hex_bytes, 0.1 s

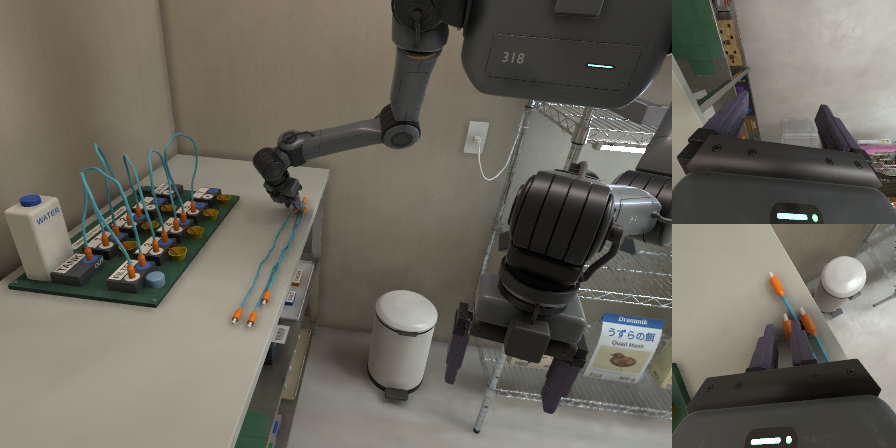R -99 561 1147, 26 80 54, 90 0 -43, 22. L 206 364 321, 0 100 0, 95 0 -32, 94. Base. Camera 590, 3 48 88, 100 -6 0

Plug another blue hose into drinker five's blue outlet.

804808805800800800C5B800800800800800800000800800800
